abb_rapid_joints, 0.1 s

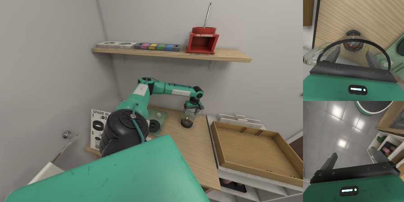R joints 29 67 -32 124 -107 100 -136, 441 -373 218, 0 0 -100, 0 100 0, 110. L joints 63 64 -75 81 80 -79 87, 600 513 137, 0 0 -100, -94 34 0, 84. Torso joints 766. Base. Head 68 39. Camera 84 79 749, 29 72 -63, 93 -37 0
T_ROB_R: MoveAbsJ [29.1,67.1,-32.5,124.1,-107.3,99.9,-135.6], vmax, fine, tool0;
T_ROB_R: g_MoveTo 110.0;
T_ROB_L: MoveAbsJ [63.2,63.5,-75.4,80.8,79.9,-78.8,86.8], vmax, fine, tool0;
T_ROB_L: g_MoveTo 83.6;
Set_torso [766.0];
Set_base [0.0,0.0,0.0];
Set_head [68.4,38.9];

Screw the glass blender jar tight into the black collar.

T_ROB_R: MoveAbsJ [29.3,66.9,-32.5,124.0,-107.3,100.1,-135.6], vmax, fine, tool0;
T_ROB_L: MoveAbsJ [62.6,63.1,-75.9,80.4,79.4,-78.3,57.9], vmax, fine, tool0;
T_ROB_L: g_MoveTo 92.2;
Set_base [-0.1,0.0,0.0];
